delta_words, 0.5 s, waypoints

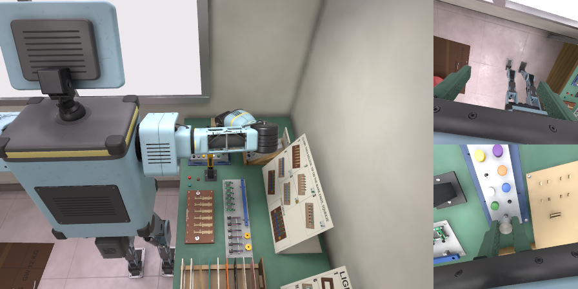R 38 1076 851, 0 100 1, -2 -1 100, 20. L -693 671 970, 0 100 0, 100 0 3, 110. Base. Camera 1146, 0 77 64, 100 0 0

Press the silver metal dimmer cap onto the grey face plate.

R left 3 down 17 near 1 tipaway 0 close 20 L up 1 B500500500
